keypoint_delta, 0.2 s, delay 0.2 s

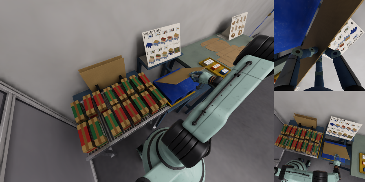R 450 569 568, -48 42 77, -22 -91 36, 0, tips 0 -12 144, 5 1 146, -5 1 146. Base. Head -31 55. Camera 748, 0 82 57, 100 0 0

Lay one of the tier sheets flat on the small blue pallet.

R526563491499503504492448516t500520487i470485473m530485473 B500500500
